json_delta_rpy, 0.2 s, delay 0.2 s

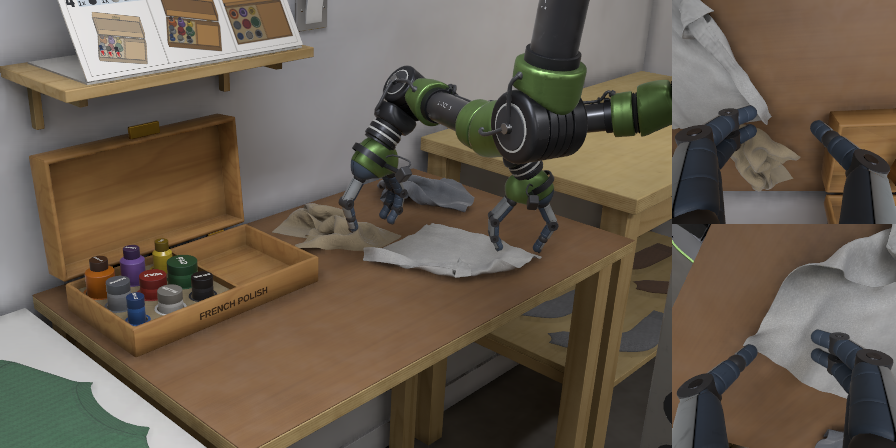R 353 -83 850, 7 6 -100, 66 75 9, 59, tips 0 -39 145, 12 37 146, -12 37 146. L 474 194 932, 8 -3 -100, 8 100 -2, 59, tips 0 39 146, 12 -38 147, -12 -38 147. Base. Camera -589 1169 1527, 71 -59 -39, -64 -77 1

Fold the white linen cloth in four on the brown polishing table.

{"right": {"position": {"x": 0.2, "y": 0.3, "z": -0.5}, "rotation": {"roll": -0.1, "pitch": 0.3, "yaw": 0.0}}}
